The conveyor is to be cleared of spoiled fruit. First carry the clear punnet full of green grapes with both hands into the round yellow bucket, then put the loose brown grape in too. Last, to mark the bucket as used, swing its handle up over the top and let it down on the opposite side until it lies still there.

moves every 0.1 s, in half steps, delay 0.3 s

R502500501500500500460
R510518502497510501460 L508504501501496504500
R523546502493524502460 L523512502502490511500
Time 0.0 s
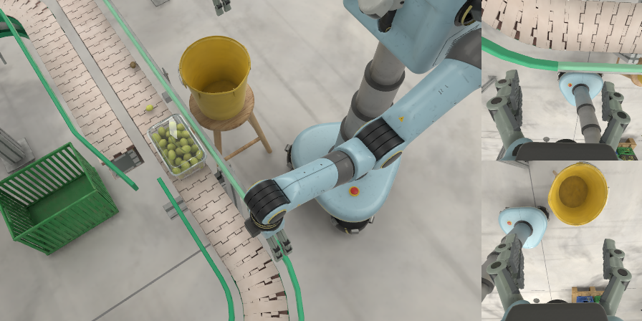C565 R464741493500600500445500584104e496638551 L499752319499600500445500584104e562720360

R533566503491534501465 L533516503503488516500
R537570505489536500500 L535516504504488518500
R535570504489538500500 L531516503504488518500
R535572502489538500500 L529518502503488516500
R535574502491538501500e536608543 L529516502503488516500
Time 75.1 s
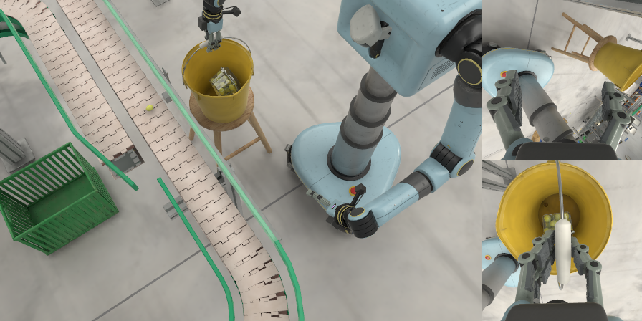C565 R457814506482598492453499588024e519739568 L543834364464579550433441544104e630783379

R531534437502500507519
R528546440504500506500
R528552446507500505500
R529558451507500505500
R526562456505500504500
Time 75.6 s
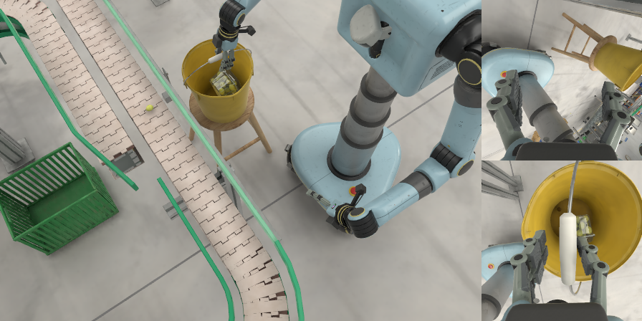C565 R464820491475596493454494588053e533764553 L543834364464579550433441544104e630783379

R521562465507500505500
R516556474511500506500
R508550484517500511500
R506546489525500513500
R504542495531500515500
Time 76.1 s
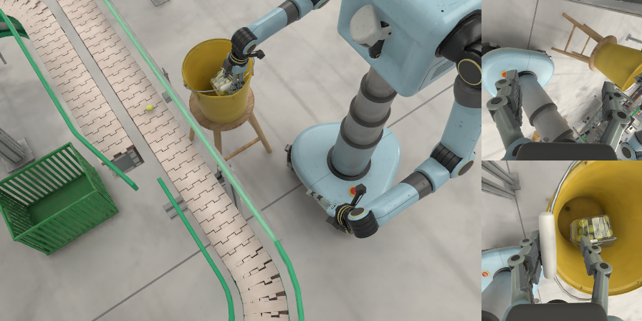C565 R471837481470595501454485587053e549780530 L543834363464579550433441544104e630783379

R503538497531500515500
R504532495527500514500
R505526493519500511500
R504516495
R501506498503500503500
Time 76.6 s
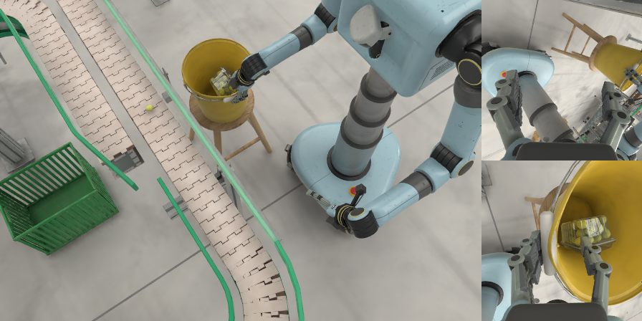C565 R472846479460589522457461581053e560785510 L543834363464579550433441544104e630783379

hold
hold
R505472493
R507446486500500500540
R502434484501498496540
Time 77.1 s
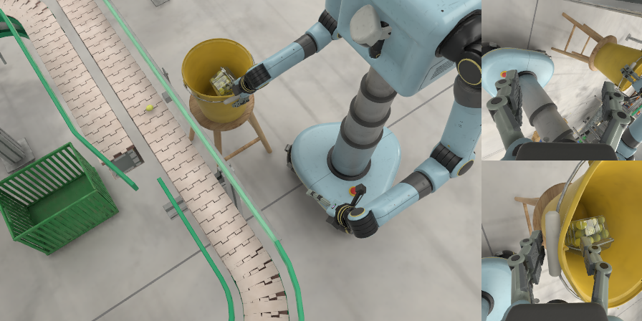C565 R472848478457587526458456579053e562786507 L543834364464579550433441544104e630783379

R491440488505494491540
R472446494510488484539
R458454499514482479500
R451460501516480478500
R452462502516480478500
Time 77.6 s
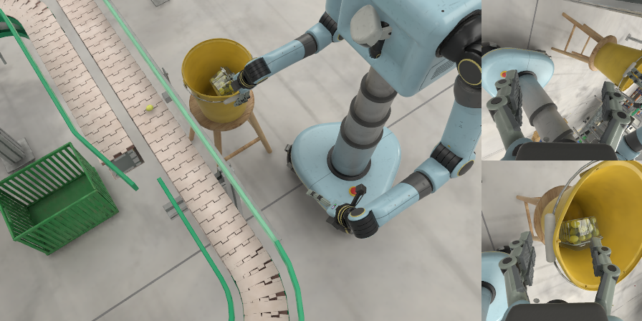C565 R471834475461588527452456576091e559786504 L543834363464579550433441544104e630783379

R452460502516480478500
R450460503516480478500
R447460504517480476500
R447458504517480476500
R448458502517480476500
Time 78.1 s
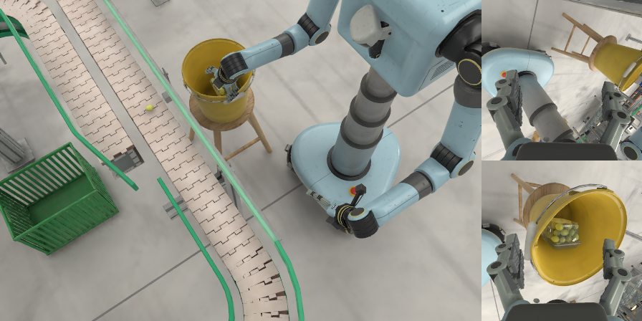C565 R458824476473590533431458559104e539784500 L543834364464579550433441544104e630783379

R452460504515480478500
R469474504509488486500
R487488500504496495500
R500498500
hold
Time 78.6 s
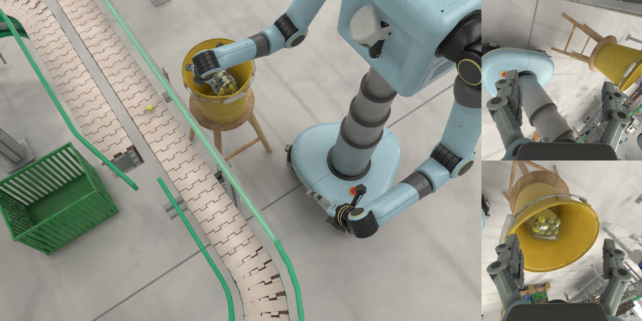C565 R446815477485589542416466541104e521778494 L543834363464579550433441544104e630783379

hold
hold
hold
hold
hold
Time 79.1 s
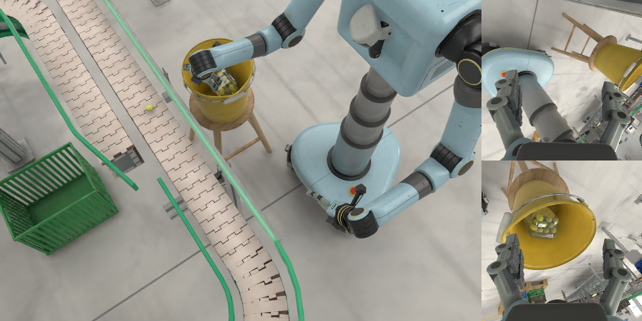C565 R446815477484589542416466541104e521778494 L543834364464579550433441544104e630783379

hold
hold
hold
hold
hold
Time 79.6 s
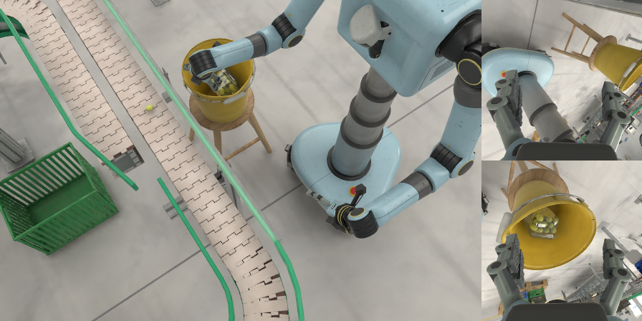C565 R446815477484589542416466542104e521778494 L543834363464579550433441544104e630783379

hold
hold
hold
hold
hold
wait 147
done
